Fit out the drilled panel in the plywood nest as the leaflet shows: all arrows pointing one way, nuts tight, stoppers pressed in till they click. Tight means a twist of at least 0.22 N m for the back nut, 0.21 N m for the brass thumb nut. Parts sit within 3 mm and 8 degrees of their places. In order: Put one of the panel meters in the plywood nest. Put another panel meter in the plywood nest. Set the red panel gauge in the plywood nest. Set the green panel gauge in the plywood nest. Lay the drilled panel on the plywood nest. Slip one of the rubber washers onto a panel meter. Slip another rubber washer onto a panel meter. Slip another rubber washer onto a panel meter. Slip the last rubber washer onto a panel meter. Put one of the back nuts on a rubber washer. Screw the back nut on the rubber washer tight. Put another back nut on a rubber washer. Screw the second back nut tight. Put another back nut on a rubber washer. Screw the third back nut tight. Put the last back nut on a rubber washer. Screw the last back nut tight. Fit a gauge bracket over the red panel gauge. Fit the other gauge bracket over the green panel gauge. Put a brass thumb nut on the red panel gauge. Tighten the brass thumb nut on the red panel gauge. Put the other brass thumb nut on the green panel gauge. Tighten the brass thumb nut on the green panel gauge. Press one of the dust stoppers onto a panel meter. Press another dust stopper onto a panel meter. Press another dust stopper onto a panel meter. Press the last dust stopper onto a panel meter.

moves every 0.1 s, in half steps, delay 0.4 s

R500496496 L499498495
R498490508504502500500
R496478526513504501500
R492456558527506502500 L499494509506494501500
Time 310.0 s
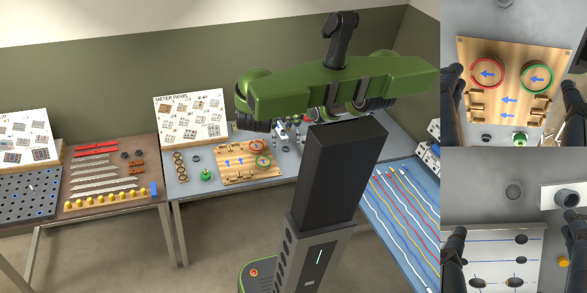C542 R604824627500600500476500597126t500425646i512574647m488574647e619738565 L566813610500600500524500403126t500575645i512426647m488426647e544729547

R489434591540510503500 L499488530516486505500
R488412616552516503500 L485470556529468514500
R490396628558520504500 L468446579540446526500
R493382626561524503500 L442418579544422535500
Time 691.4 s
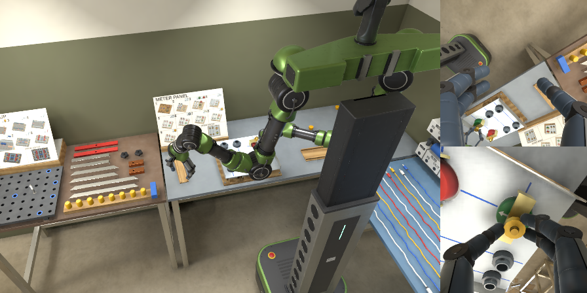C542 R557826590499600500568500427021t500480645i512517646m488519647e647758540 L454761495500600500412500547064t500541645i512460646m488460646e537757499

Rm500495499
hold
hold
R502500497500540500500
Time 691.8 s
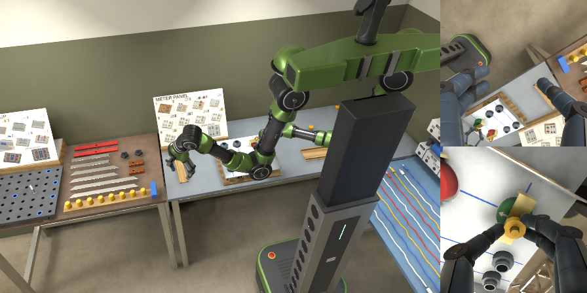C542 R557827590499600500568501427020t500480645i512517646m488519646e647758540 L454761495500600500412500547064t500541645i512460646m488460646e537757499

R504500498500580500500m500494498
R502500497500618500500
R501500498500636500500t500507498i500496499m500494498
R501500498503646499500t500509497i500496499m500493498
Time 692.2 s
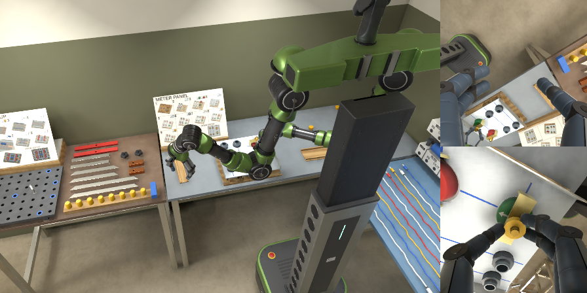C542 R557827590499600500568500426020t500481645i512517646m488519647e647758540 L454761495500600500412500547064t500541645i512460646m488460646e537757499

R503500499503652499500t500511497i500495499
R503498499503654499500i500494499m500492498
R503498499501654498500
R502500497501654498500t500509497i500494498
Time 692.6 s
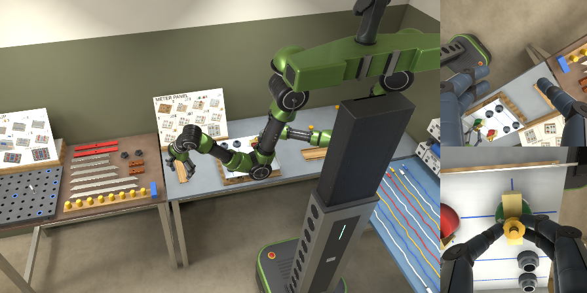C542 R558827590499600499514499401020t500480645i512516646m488518646e641756541 L454761495500600500412500547064t500541645i512460646m488460646e537757499

R501500498499652497500t500507498i500496499m500494498
R501500498499652497500t500506498i500497499m500495498
R503498499499652497500
R503498499499654497500m500496499
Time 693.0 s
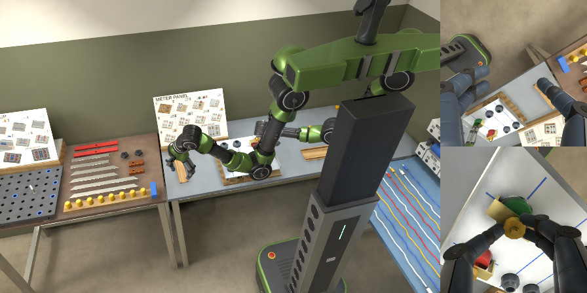C542 R558827590498600500436499423019t500481645i512516646m488518646e627751545 L454761495500600500412500547064t500541645i512460646m488460646e537757499

R504498498498654499500t500509498i500497499m500495499
R503498499497654498500t500510497i500496499m500494498
R503500499496652500500
R501500498497652501500t500508497m500494498
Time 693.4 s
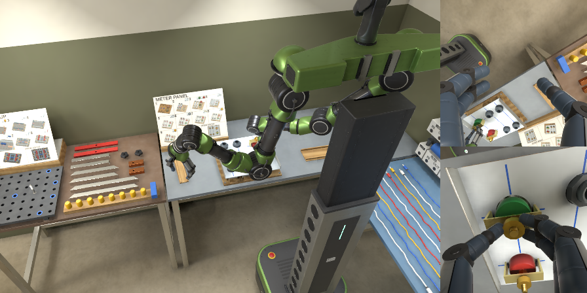C542 R557827590499600502400499495020t500480645i512516646m488518646e615742553 L454761495500600500412500547064t500541645i512460646m488460646e537757499

R501500498497654501500t500508498
R501500498497654501500
R503500499496654502500
R503500499498654503500
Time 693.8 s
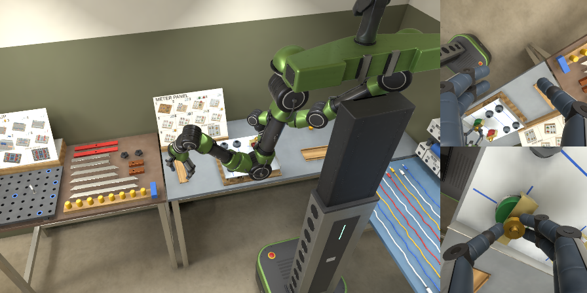C542 R557827590501600501429500570019t500480645i512516646m488518646e613738561 L454761495500600500412500547064t500541645i512460646m488460646e537757499

R503500499498654503500t500508498i500497500m500495499
R503500499498654503500t500507498
R503500499498654503500i500498499m500496499
R503500499501654503500t500506498i500498499
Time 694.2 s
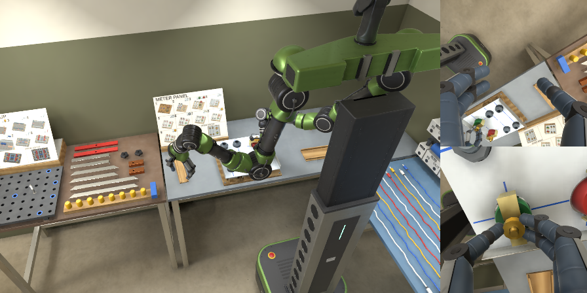C542 R557827590502600501504499600020t500480645i512516646m488518646e623744560 L454761495500600500412500547064t500541645i512460646m488460646e537757499

R503500499501654503500t500505499i500499500m500497499
R501500498502648504500i500499500
R503500499501640505500
R501500498501618505500t500506498
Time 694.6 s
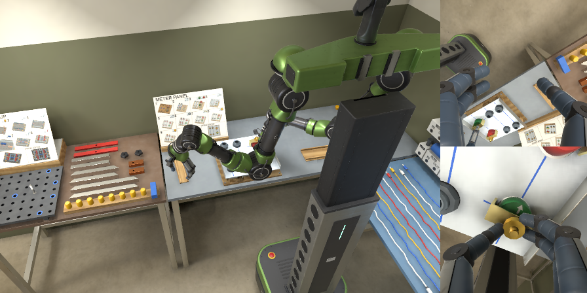C542 R557827590502600499577499564020t500480645i512516646m488518646e636753553 L454761495500600500412500547064t500541645i512460646m488460646e537757499

R501500498501578505500
Rt500505499
Rt500505499m500496499
R501500498t500506498i500497499
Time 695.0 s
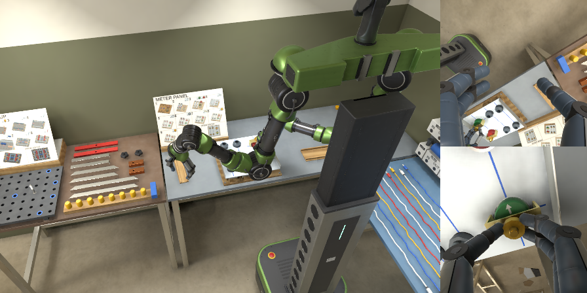C542 R557827590501600499599498489020t500479645i512516646m488518646e646757544 L454761495500600500412500547064t500541645i512460646m488460646e537757499

R501500498502502501500
Rt500505498
Rt500504499i500497499
hold
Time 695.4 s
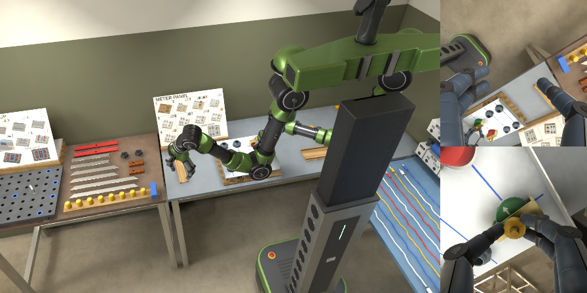C542 R557827590499600499594500465020t500480645i512517646m488519646e648758541 L454761495500600500412500547064t500541645i512460646m488460646e537757499

R501498498500498500500t500502500i500499500m500498500
R501496498501496498500t500499500i500501500m500501500
R501494498t500498500i500502500m500502500
R501494498501496498500t500497500i500503500m500503500
R501494498500468500500t500496500i500504500m500504500
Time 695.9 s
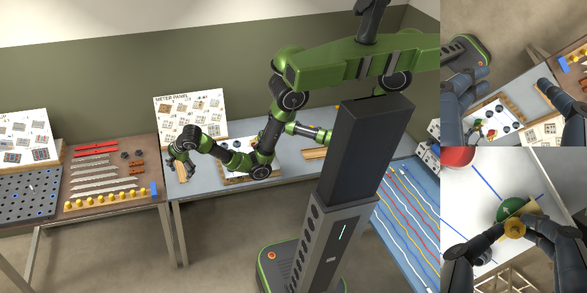C542 R557827590499600499593501464020t500480645i512517646m488519647e648758541 L454761495500600500412500547064t500541645i512460646m488460646e537757499

R502494497500432500500t500495500i500508500m500506500
R504496498500398500500t500496500
R502496497500374500500t500497500i500504500
R498496499499360502500
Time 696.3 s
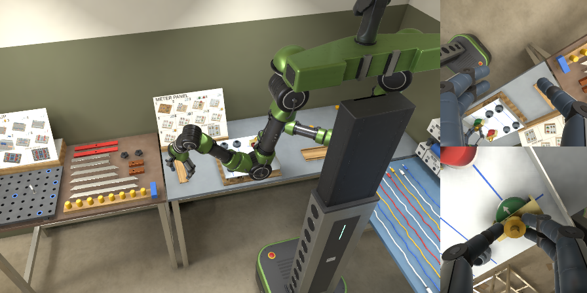C542 R557827590500600500594500466025t500478645i512520646m488521647e648758541 L454761495500600500412500547064t500541645i512460646m488460646e537757499

R499496497498352503500t500499500
R499496497498350503500
R501496498498350503500
R502496497497350501500
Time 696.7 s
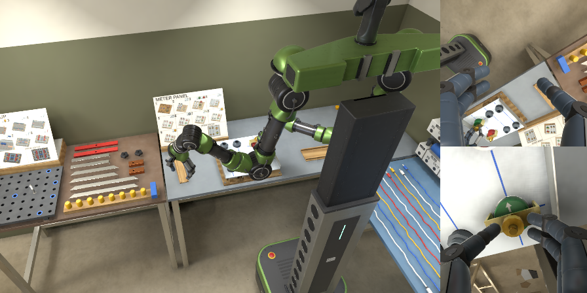C542 R558826590502600500599498510036t500473645i512527647m488527647e645757544 L454761495500600500412500547064t500541645i512460646m488460646e537757499

R504496498498350499500
R504496498498350499500
R505496499499350497500
R505496499499350497500
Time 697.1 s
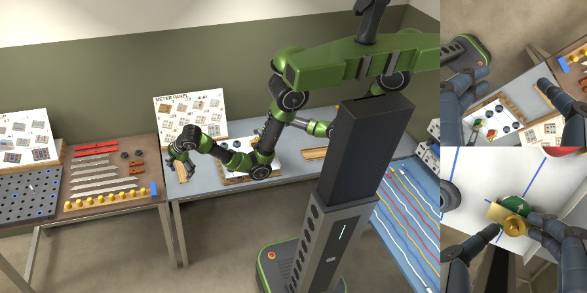C542 R557826590500600501561499579037t500472645i512527647m488527647e636752553 L454761495500600500412500547064t500541645i512460646m488460646e537757499

R506496497499350497500
R506496497500350496500
R505496499500350496500
R504496500502350497500
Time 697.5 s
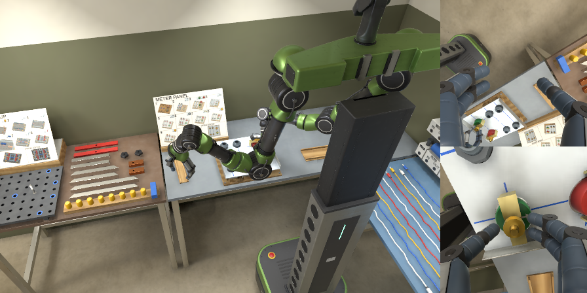C542 R557826590499600501484499599037t500472645i512527647m488527647e623745560 L454761495500600500412500547064t500541645i512460646m488460646e537757499

R504498500502350497500
R504498500501350498500
R504498500503350499500
R504498500503350499500
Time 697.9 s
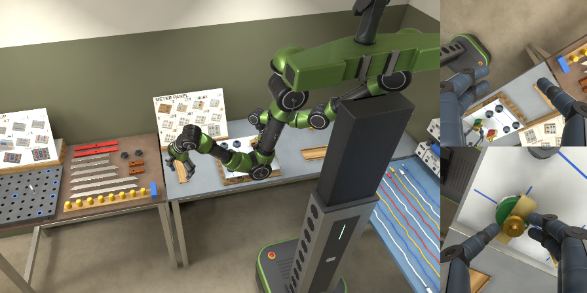C542 R557826590498600500417499556037t500472645i512527647m488527647e614739560 L454761495500600500412500547064t500541645i512460646m488460646e537757499

R503498502503350499500
R502498501504350500500
R502498501504350500500
R502498501504350500500
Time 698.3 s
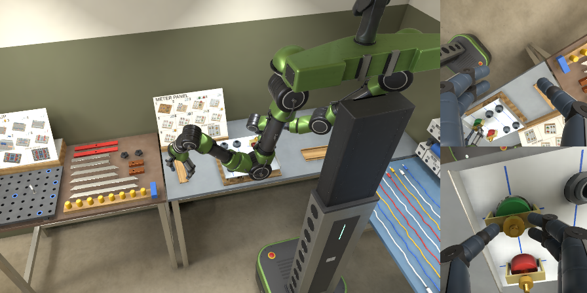C542 R557826590499600498403499477037t500472645i512527647m488527647e616743553 L454761495500600500412500547064t500541645i512460646m488460646e537757499

R502496501503350502500
R500498500503350502500
R500498500502352504500
R500500500502370504500
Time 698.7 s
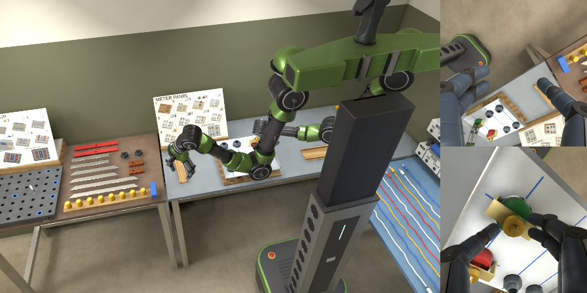C542 R557826590500600498450498413037t500472645i512527647m488527647e627750546 L454761495500600500412500547064t500541645i512460646m488460646e537757499

R499498502504412505500
hold
hold
hold
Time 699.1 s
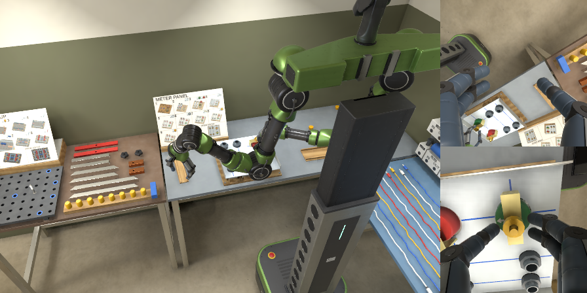C542 R557826590502600498529498404037t500472645i512527647m488527647e640756541 L454761495500600500412500547064t500541645i512460646m488460646e537757499

hold
R503500499499500502500t500502500i500498500m500497500
R503500499t500505500i500495500m500494500
R503500499496502502500
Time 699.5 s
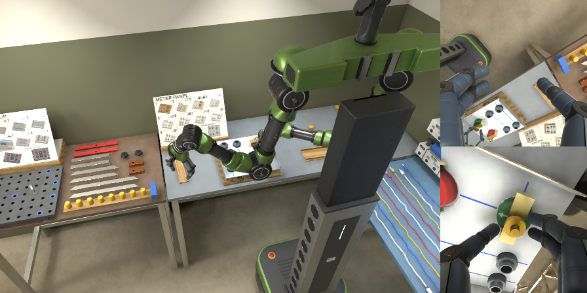C542 R557826590501600501563500422037t500472645i512527647m488527647e645757540 L454761495500600500412500547064t500541645i512460646m488460646e537757499

R503500499499512502500t500505500i500495500m500494500
R503500499499548502500t500505500i500495500
R503500499500588500500t500504499i500497499m500496499
R503498499498622499500t500512495i500491497m500489496
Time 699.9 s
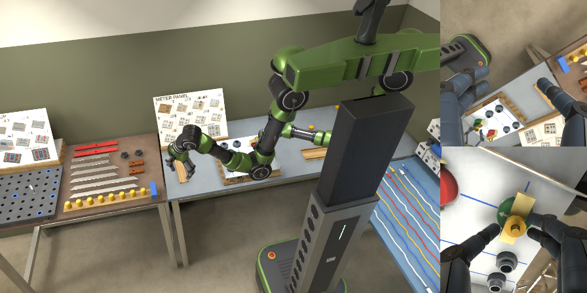C542 R557826590500600500563500422033t500474645i512525646m488525647e646757540 L454761495500600500412500547064t500541645i512460646m488460646e537757499

R503498499501640498500t500510496i500493498m500491497
R503498499501646498500m500493498
R503496499501650498500t500510496i500494498m500492497
R503496499501650498500t500511496i500493497m500491497
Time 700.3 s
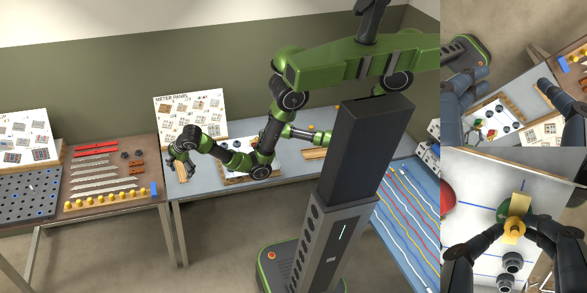C542 R557827590499600499546499411023t500479645i512519646m488520647e644757541 L454761495500600500412500547064t500541645i512460646m488460646e537757499

R504496498499650497500t500513495i500491497m500490496
R504496498499650497500t500514494i500490496m500489496
R504496498499650497500t500516494i500488496m500487496
R502496497498650496500
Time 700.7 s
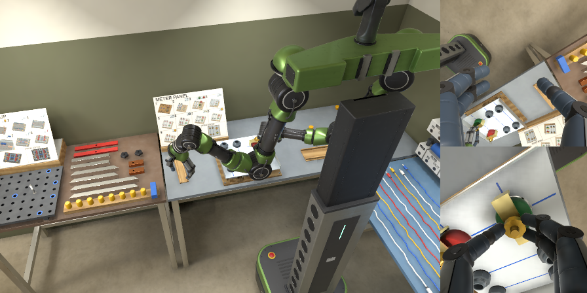C542 R558827590499600498471498404020t500481644i512518646m488518646e632753544 L454761495500600500412500547064t500541645i512460646m488460646e537757499

R502496497498650496500t500517493
R502496497497650498500
R502496497497650498500t500516494
R501496498496650500500
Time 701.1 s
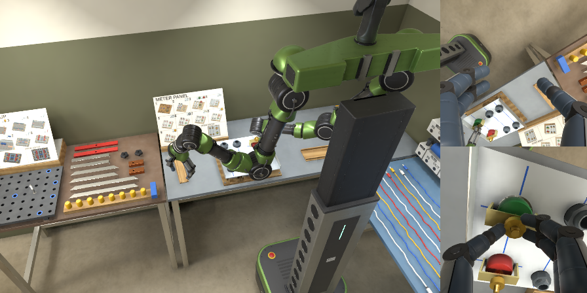C542 R558827590498600500410498456019t500482644i512517645m488518646e619745550 L454761495500600500412500547064t500541645i512460646m488460646e537757499

R501496498496650500500t500515495i500490497m500488496
R501496498496650500500
R501496498496648500500
R501496498497624501500t500514495i500491497m500490497
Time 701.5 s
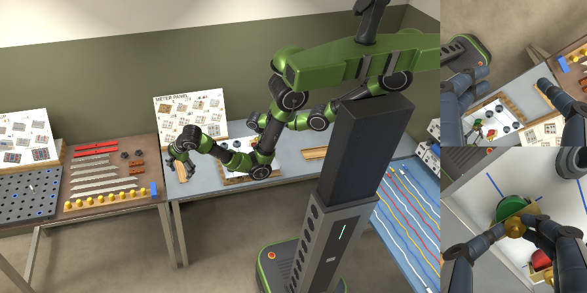C542 R558827590499600501403499525018t500481644i512517645m488517646e613739558 L454761495500600500412500547064t500541645i512460646m488460646e537757499

R501496498496594502500t500512495i500492497m500491497
R501496498496570502500t500511496i500493498m500492497
R501496498498558503500
R501496498499552502500t500510496i500493498
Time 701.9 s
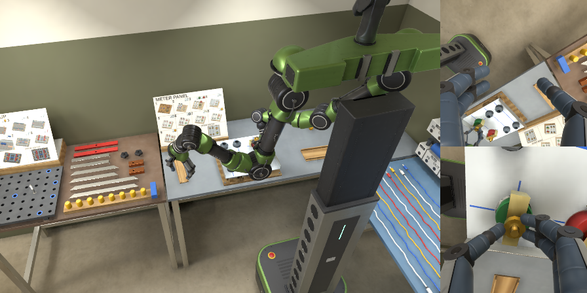C542 R557827590500600501461499592019t500481645i512517646m488517646e619742561 L454761495500600500412500547064t500541645i512460646m488460646e537757499

R501496498499554502500m500492498
R501498498499578502500t500510497i500494498
R500498500501608503500
R500498500501632503500
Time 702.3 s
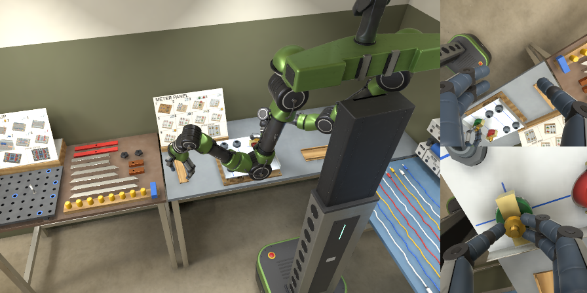C542 R557827590500600499506501600019t500481645i512518646m488518646e626746559 L454761495500600500412500547064t500541645i512460646m488460646e537757499

R500498500499640502500m500493497
R500496500498622503500t500509497m500494498
R500496500498594503500i500495499
R500496500501568503500
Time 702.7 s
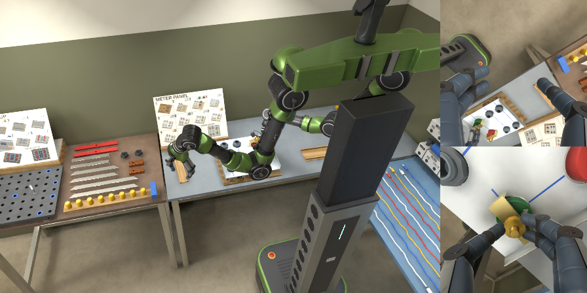C542 R557827590501600500544500590019t500481645i512517646m488518647e632750556 L454761495500600500412500547064t500541645i512460646m488460646e537757499

R501498498501556503500
R501498498502552501500i500495498
R501498498502552501500t500508497
R501498498502570501500m500494498
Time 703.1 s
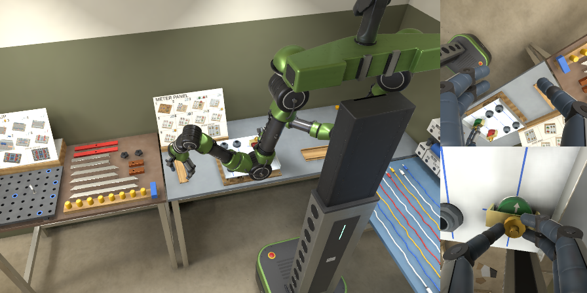C542 R557827590501600499591500542020t500481645i512517646m488518646e642755548 L454761495500600500412500547064t500541645i512460646m488460646e537757499

R502498501500592500500
R500496500501590503500
R500496500501562503500t500509497i500494498m500493497
R500496500501532503500t500510497m500492497
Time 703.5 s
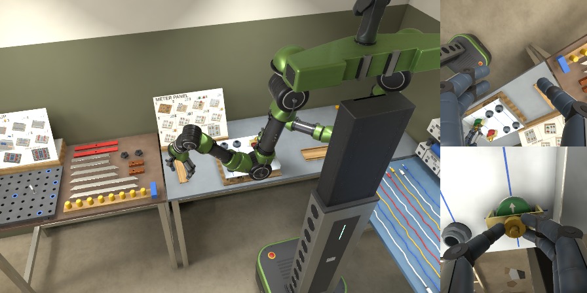C542 R557827590500600499599500513020t500481645i512518646m488518647e645757545 L454761495500600500412500547064t500541645i512460646m488460646e537757499

Ri500493498
Rt500510496i500492497m500491497
hold
hold
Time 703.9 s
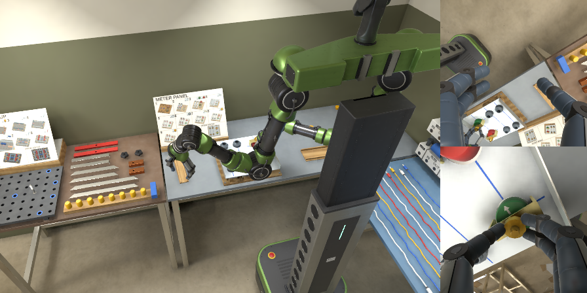C542 R557827590500600499595500469020t500481645i512518646m488518646e647757542 L454761495500600500412500547064t500541645i512460646m488460646e537757499

R501496498502498501500t500506498i500494498m500493498
R501496498500496500500t500502499i500498499m500498499
Rt500499500i500501500m500501500
R503494499500492500500t500498500i500502500m500502500
R504494498500462500500t500497500i500503500m500503500
